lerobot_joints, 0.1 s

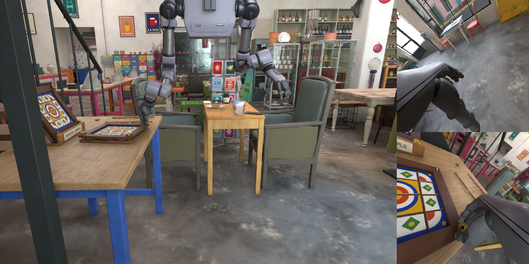R joints -20 4 97 -15 -109 147, 173 -374 835, 0 0 -100, -85 -53 0, 19, tips 15 29 124, 22 62 125, 5 64 125, -12 43 55, -28 40 51. L joints -33 -1 133 -19 -67 32, 280 320 983, 0 0 -100, -86 -50 0, 96, tips 15 12 123, 26 -105 124, 5 -106 125, -16 -106 122, -40 -102 103. Torso joints 619. Base. Camera 1579 -94 1162, -96 2 -27, 2 100 -1
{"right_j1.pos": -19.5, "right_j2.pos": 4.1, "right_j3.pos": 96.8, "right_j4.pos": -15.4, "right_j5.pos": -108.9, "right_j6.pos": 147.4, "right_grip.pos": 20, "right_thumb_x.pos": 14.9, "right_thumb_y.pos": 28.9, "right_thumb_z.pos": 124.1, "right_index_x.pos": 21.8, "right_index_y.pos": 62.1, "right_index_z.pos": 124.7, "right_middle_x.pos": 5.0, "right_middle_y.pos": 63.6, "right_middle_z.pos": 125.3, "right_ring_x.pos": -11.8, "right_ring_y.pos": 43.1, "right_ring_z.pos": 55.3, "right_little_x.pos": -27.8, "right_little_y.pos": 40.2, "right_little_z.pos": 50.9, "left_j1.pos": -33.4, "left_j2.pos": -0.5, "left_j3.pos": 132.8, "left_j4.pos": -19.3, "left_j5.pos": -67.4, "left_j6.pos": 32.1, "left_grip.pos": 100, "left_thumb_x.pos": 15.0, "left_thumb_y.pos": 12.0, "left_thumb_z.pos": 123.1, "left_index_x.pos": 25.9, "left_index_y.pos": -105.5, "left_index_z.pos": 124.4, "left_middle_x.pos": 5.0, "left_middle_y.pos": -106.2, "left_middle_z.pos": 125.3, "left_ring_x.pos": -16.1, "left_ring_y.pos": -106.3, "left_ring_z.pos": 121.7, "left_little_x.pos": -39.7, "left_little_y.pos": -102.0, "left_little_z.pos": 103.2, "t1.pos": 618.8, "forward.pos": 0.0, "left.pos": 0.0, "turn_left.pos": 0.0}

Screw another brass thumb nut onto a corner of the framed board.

{"right_j1.pos": -19.6, "right_j2.pos": 3.9, "right_j3.pos": 97.0, "right_j4.pos": -15.7, "right_j5.pos": -109.1, "right_j6.pos": 147.3, "right_grip.pos": 6, "right_thumb_x.pos": 14.9, "right_thumb_y.pos": 28.0, "right_thumb_z.pos": 124.1, "right_index_x.pos": 21.8, "right_index_y.pos": 63.1, "right_index_z.pos": 124.7, "right_middle_x.pos": 5.0, "right_middle_y.pos": 63.6, "right_middle_z.pos": 126.3, "right_ring_x.pos": -11.7, "right_ring_y.pos": 43.2, "right_ring_z.pos": 55.2, "right_little_x.pos": -27.6, "right_little_y.pos": 40.4, "right_little_z.pos": 51.0, "left_j1.pos": -33.3, "left_j2.pos": -0.5, "left_j3.pos": 132.8, "left_j4.pos": -19.3, "left_j5.pos": -67.4, "left_j6.pos": 32.2, "left_grip.pos": 100, "left_thumb_x.pos": 15.0, "left_thumb_y.pos": 12.0, "left_thumb_z.pos": 123.1, "left_index_x.pos": 25.9, "left_index_y.pos": -105.4, "left_index_z.pos": 124.4, "left_middle_x.pos": 5.0, "left_middle_y.pos": -106.2, "left_middle_z.pos": 125.3, "left_ring_x.pos": -16.1, "left_ring_y.pos": -106.3, "left_ring_z.pos": 121.7, "left_little_x.pos": -39.7, "left_little_y.pos": -102.0, "left_little_z.pos": 103.2, "t1.pos": 618.8, "forward.pos": 0.1, "left.pos": -0.1, "turn_left.pos": 0.0}
